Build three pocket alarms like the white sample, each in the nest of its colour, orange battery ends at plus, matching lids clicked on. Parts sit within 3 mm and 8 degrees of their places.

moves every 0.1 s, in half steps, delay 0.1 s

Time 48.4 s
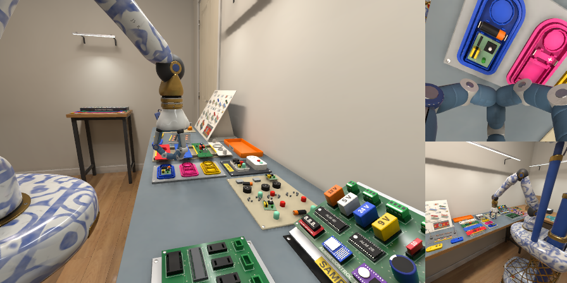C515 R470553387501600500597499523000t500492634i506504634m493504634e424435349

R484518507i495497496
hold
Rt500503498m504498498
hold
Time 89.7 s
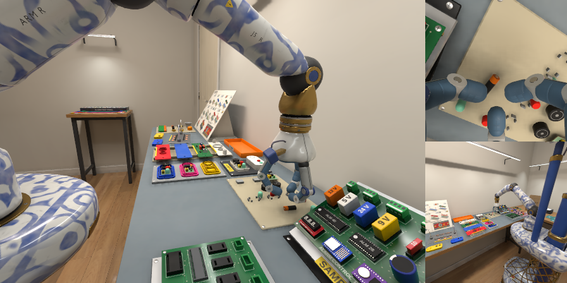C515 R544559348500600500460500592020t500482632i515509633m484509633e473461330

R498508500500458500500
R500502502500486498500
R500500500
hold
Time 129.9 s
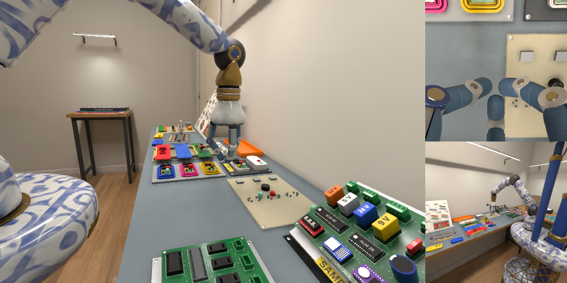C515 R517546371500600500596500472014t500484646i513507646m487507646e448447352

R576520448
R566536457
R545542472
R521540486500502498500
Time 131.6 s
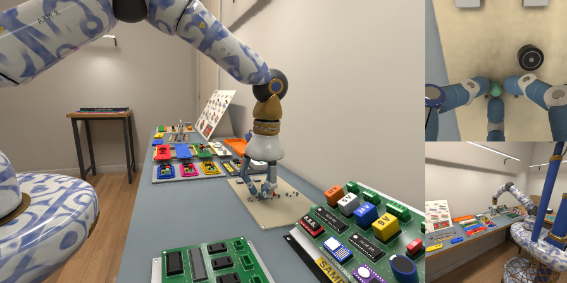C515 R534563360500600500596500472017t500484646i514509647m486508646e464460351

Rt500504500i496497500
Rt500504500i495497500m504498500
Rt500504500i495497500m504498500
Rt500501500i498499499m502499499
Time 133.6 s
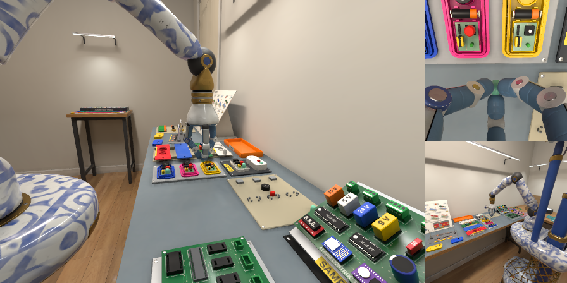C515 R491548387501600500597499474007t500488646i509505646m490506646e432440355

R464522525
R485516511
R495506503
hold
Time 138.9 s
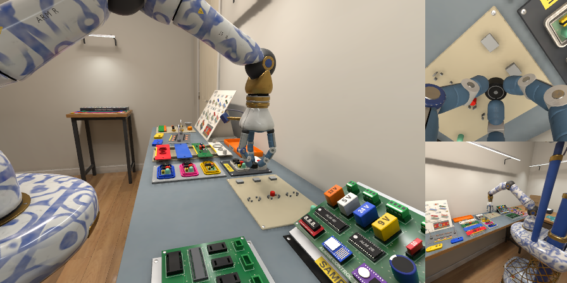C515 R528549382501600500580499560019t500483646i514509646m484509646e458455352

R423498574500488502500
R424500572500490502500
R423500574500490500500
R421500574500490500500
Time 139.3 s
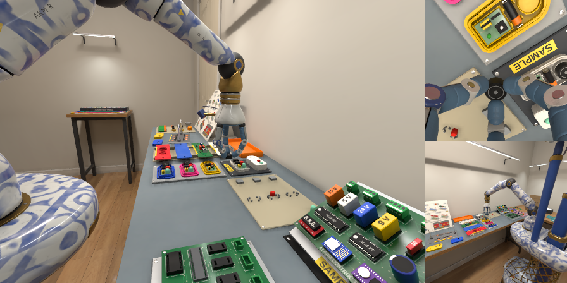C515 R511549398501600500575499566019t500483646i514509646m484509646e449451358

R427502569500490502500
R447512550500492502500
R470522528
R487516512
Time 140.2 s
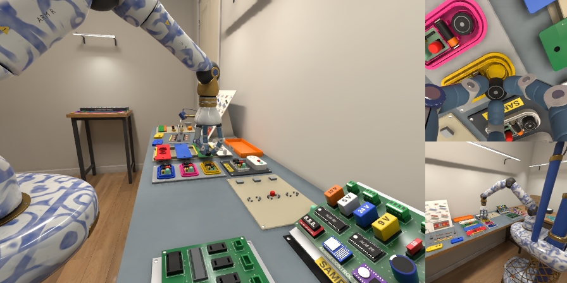C515 R499553409500600500571500570019t500483646i514509646m484509646e444451362

R500520500
R500540502
R500538502
R500526500t500503498i496497498m504498498
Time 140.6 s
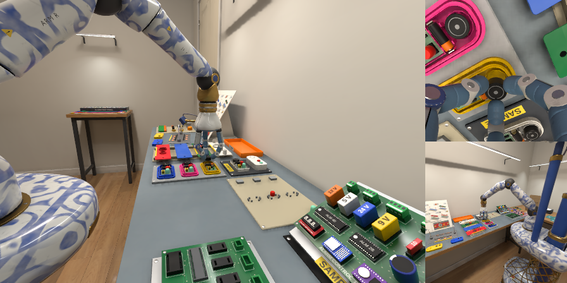C515 R498559409500600500571500570019t500483646i514509646m484509646e446454364

R500512500t500501500i499499500m502499500
R500504500t500499500i501500500m499500500
Rt500499500i501501500m499501500
Rt500498500i502501500m498501500
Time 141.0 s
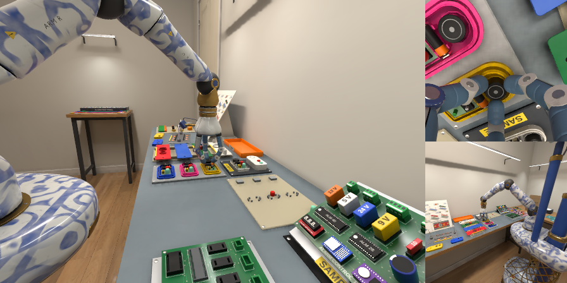C515 R498560409500600500571500570022t500481647i516509647m483510647e446454365

Rt500497500i502501500m498501500
Ri502501500
Ri502501500
R500496498t500499500
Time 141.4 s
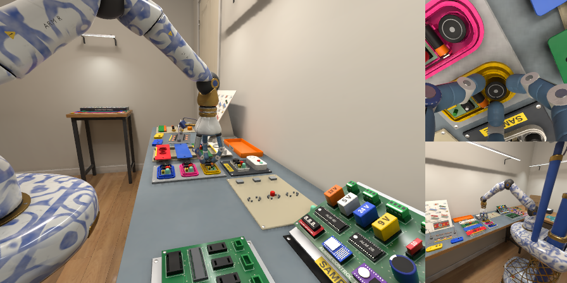C515 R498560409500600500571500570026t500479647i518510647m481511647e446454365

R500478498
R506460491500504500500t500503500i497498500m503499500
R532460466502520500500t500502499i497498499m502499499
R558472438502536500500t500505498i494496497m506497497
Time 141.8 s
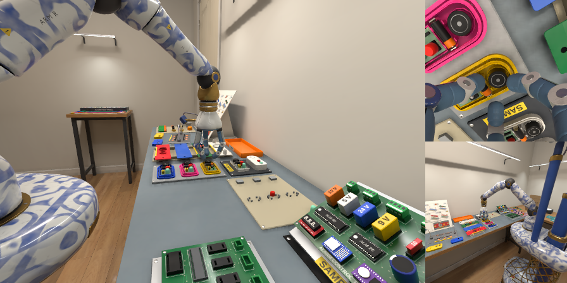C515 R501554406500600500576500566023t500480646i517510647m483510646e446451362

R573486423500546500500t500501500i499500500m501500500
R574494419500552500500t500503500i497498499m503498499e525508487
R574500417500558500500t500502499i497498499m503498499
R576500418500560500500t500499501i501501501m498501501
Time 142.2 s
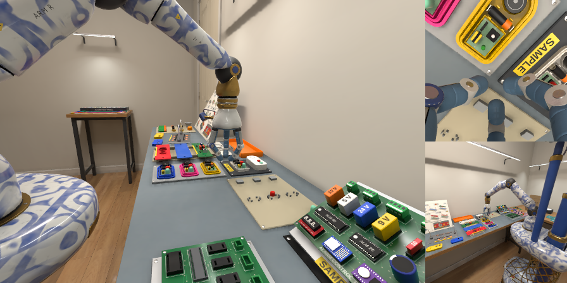C515 R517552389500600501595500532016t500483646i513507645m486508645e451453358

R576500418500560500500t500501500i498499500m502499500
R576500418500558500500t500499501i502501501m499501501
R574500417500554500500t500502499i498499499m502499499
R571504423500546498500t500500501i502501501m499500501
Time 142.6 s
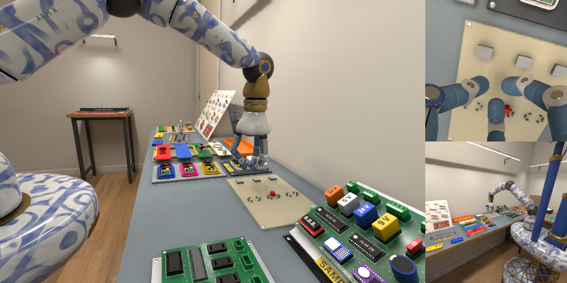C515 R534552371499600501599501489016t500483646i513508646m486508645e461458353

R553516443498534498500
R529526467498522500500
R513520486
hold
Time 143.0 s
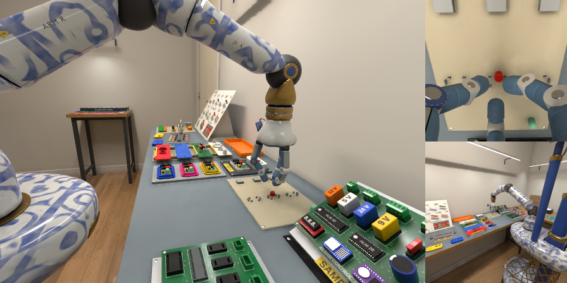C515 R542556363500600500596500471018t500483647i514508647m485508646e467464351

hold
hold
R500516502
R498532500
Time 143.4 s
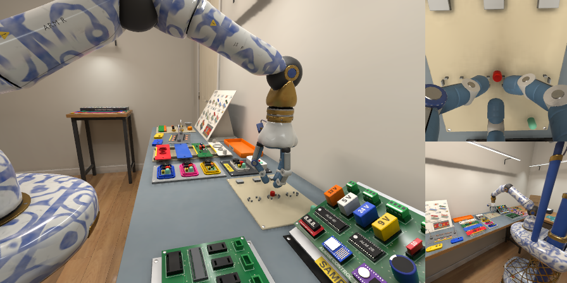C515 R541558363500600500596500471018t500483647i514508647m485508646e467464351

R500536500
R500528500
R500516500
hold
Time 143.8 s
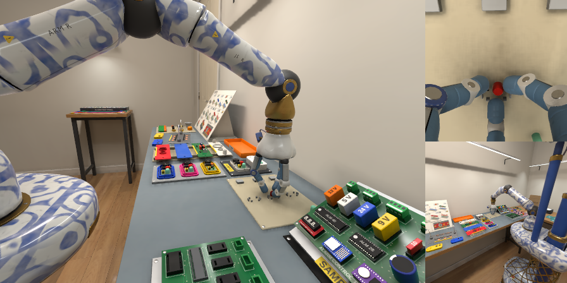C515 R541564363500600500596500471018t500483647i514508647m485508646e468466352

hold
Rt500504500i498499500m502499500
Rt500506500i496497500m504498500
Rt500506500m504498500
Rt500506500i496497500m504498500
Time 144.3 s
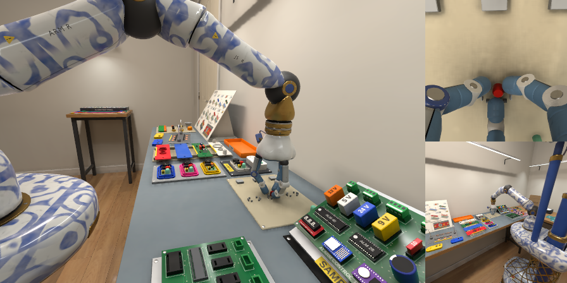C515 R541564363500600500596500472012t500488647i512507647m487507647e468466352

Rt500506500i499500500m501500500
Rt500503498i496498498m504498498
R500498500t500504497i493496496m507496496
R500480500
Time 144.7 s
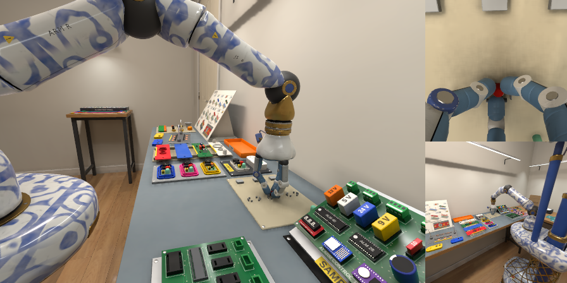C515 R541564363500600500596500472008t500490647i511507647m488507647e468466352

R498460502m506496497
R485440515502496500500
R467430532500490500500
R447446550500484500500
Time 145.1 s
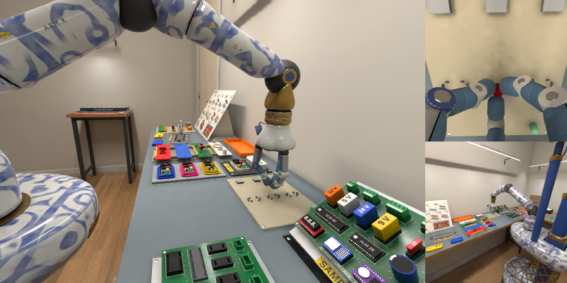C515 R539554365500600501596500474008t500490647i511506647m489506646e463460351

R432470563500482500500
R426488570500480500500
R424496570500478500500
R424500572500478502500
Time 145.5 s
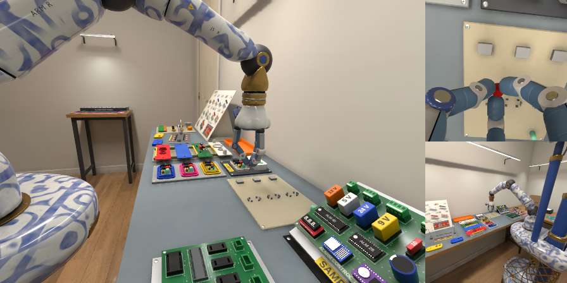C515 R525548379501600500599499488008t500490647i511506647m489506646e452452355

R424500572500478502500e456486526
R426500572500480500500
R429502567500484500500
R447512548500488502500
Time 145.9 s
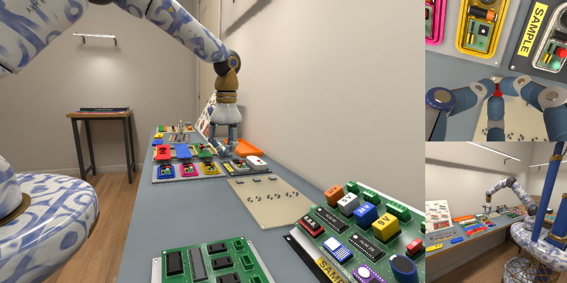C515 R508548394501600500600499503008t500490647i511506647m489506646e443449360

R472520529500492502500
R489516512
R495506503i493498497m506498497
hold
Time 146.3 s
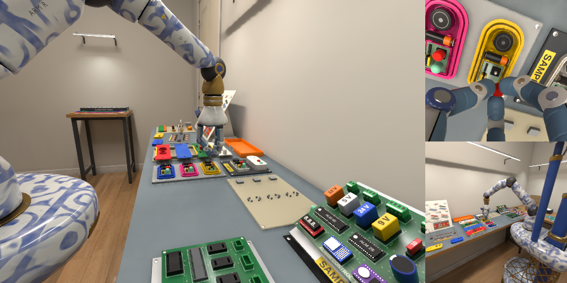C515 R503551400500600500600500508008t500490647i511506647m489506646e442449362

hold
R500520500
R500538500
R500538500
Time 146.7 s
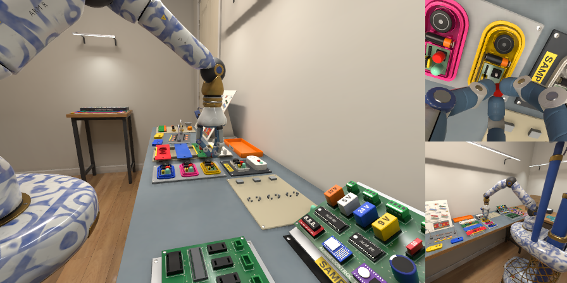C515 R502554400500600500600500508008t500490647i511506647m489507646e443451363

R500526498t500503499i495498498m504498498
R500512498t500501499i498499499m502499499
Rt500499500i501500500m499500500
Rt500499500i501501500m499501500
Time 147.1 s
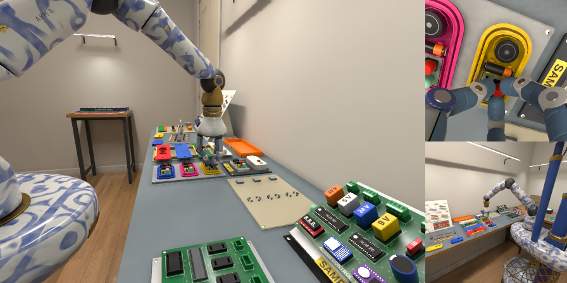C515 R502559400500600500600500508009t500490647i511507647m488507647e444452364

Rt500498500i502501500m498501500
Rt500497500i502501500m498501500
Rt500497500i502502500m498502500
Rt500496500i501501500m499501500
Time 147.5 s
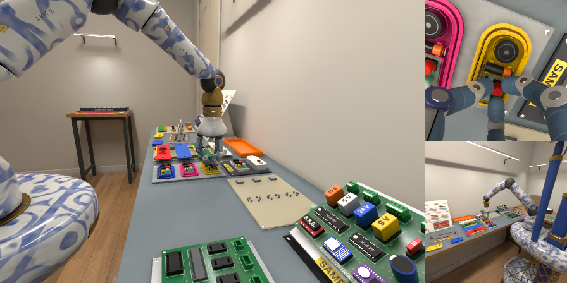C515 R502559400500600500600500508014t500487647i513508647m486508647e444452364

Rm501500500
Rm501499500
R500496500
R500480500
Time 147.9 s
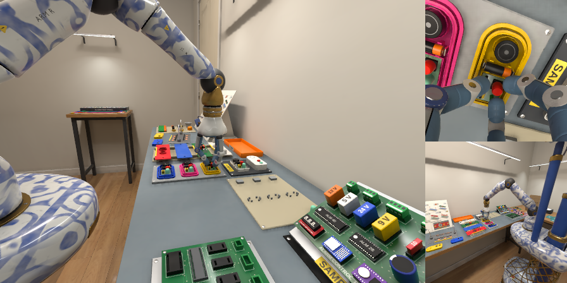C515 R502559400500600500600500508016t500484647i514509647m486508647e444452364

R506462493500498500500t500499500i501500500m499500500
R531454470500492500500
R558456445500486500500
R579474426500482500500
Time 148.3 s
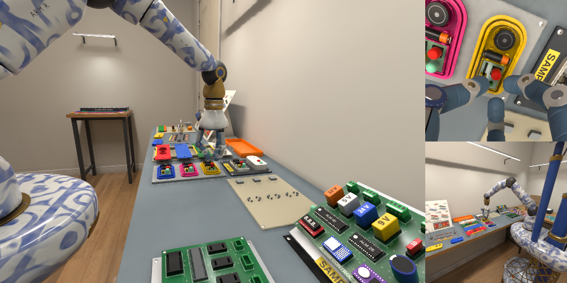C515 R507551396500600500599500512018t500483647i515509647m486508647e445449359

R586492418500480500500
R591500417500478500500
R591500415498476500500
R589500414498476498500
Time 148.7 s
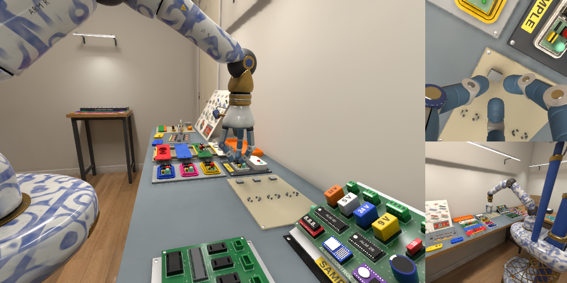C515 R526549378500600501596500528018t500483647i515509647m485508647e458454351

R589500416500476498500
R589500416500476498500
R589502416498478500500
R586506420498480500500
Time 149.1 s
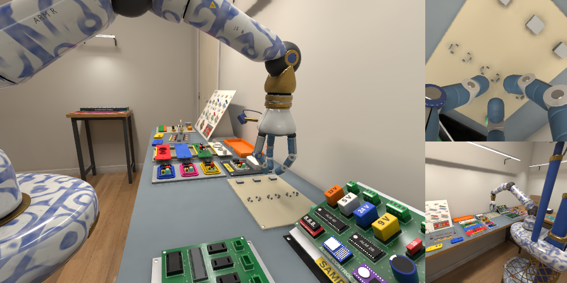C515 R545549360500600500589500545018t500483647i515509647m485508647e471464342

R579514426500484498500
R553528450500488498500
R528534475500492498500
R510524492
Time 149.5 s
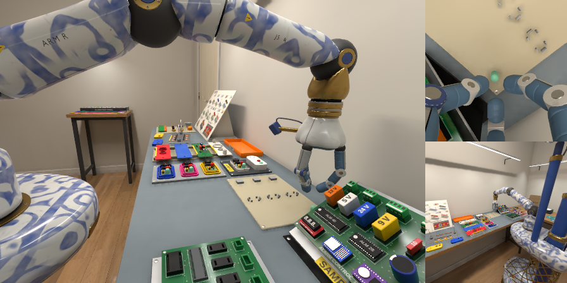C515 R559554347499600500584500554018t500483647i515509647m485508647e481476335

hold
hold
hold
hold
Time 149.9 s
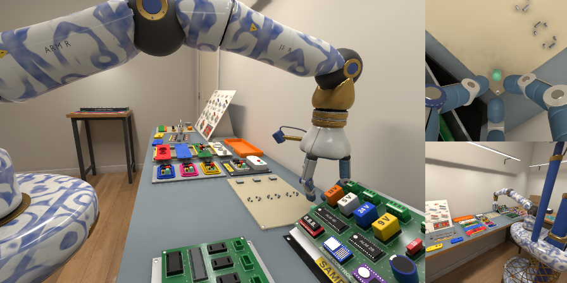C515 R560556346500600501583500555018t500483647i515509647m485508647e481477335

R500516500
R502532502
R502536502
R500528500
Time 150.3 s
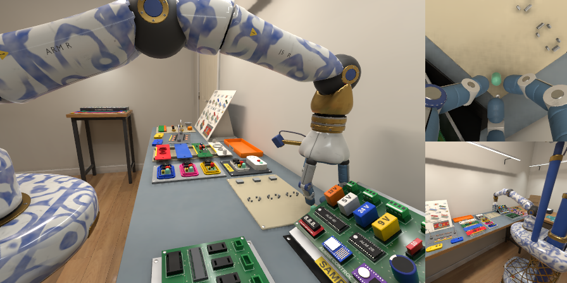C515 R560560346500600500584500555018t500483647i515509647m485508647e482479335

R498516500
hold
hold
Rt500503500i497498500m503499500
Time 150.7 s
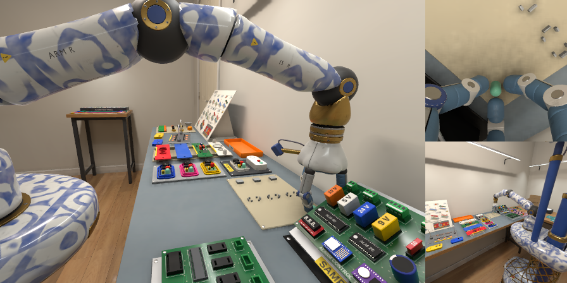C515 R560563346500600501584500555018t500483647i515509647m485508647e482479335

Rt500506500i495497500m505498500
Ri495497500m505497500
Rt500506500i494497500m505497500
Rt500501499i498499499m501499499
Rt500504497i494497496m505497496
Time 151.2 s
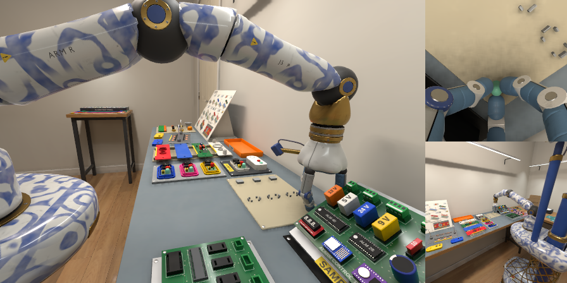C515 R560563346500600501584500555009t500488648i511506648m489507648e482479335

R500498500t500505497i493496495m507496496
R500480500m506497497
R498460502500502500500i495497497
R483440513500508500500
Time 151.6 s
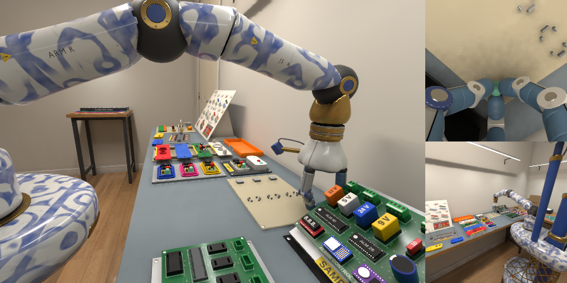C515 R560560346500600501584500555007t500489646i510506646m490506647e481478335

R468430528500516500500e464444525
R448444544500524500500
R433468560500528500500
R425486566500532502500
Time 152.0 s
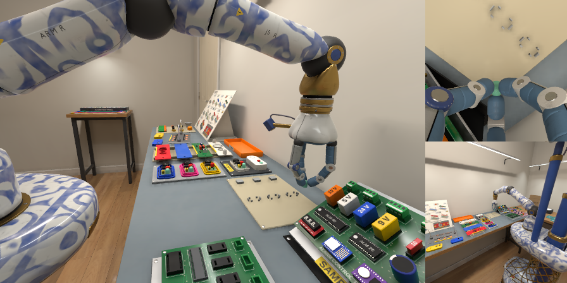C515 R551548354501600501590499543007t500489646i510506647m490506647e471464342

R420494569500534502500
R422498570500534502500
R423500568502536500500
R423500568502536500500
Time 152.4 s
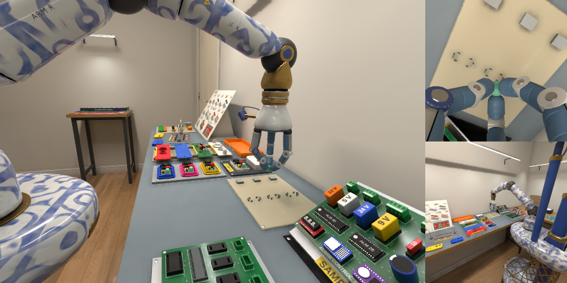C515 R534547369501600500598499519007t500489646i510506647m490506647e459454350

R423498568500536502500
R422500570500534502500
R422500570502532502500
R423502568502530502500
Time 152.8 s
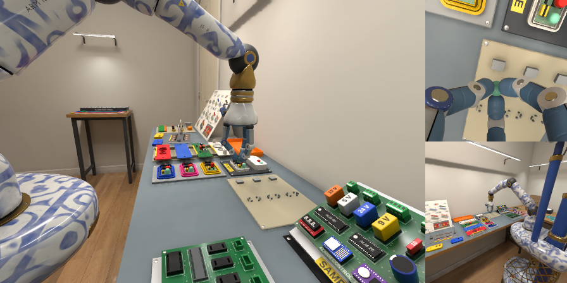C515 R518547384501600500600499492007t500489646i510506647m490506647e447449357

R430506561500526500500
R450518543500518500500
R472526525502512502500
R490520510502506502500
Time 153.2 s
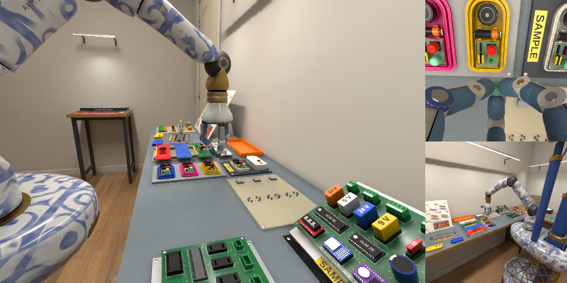C515 R505550395501600500597499475007t500489646i510506647m490506647e441448361

hold
hold
hold
R500500500
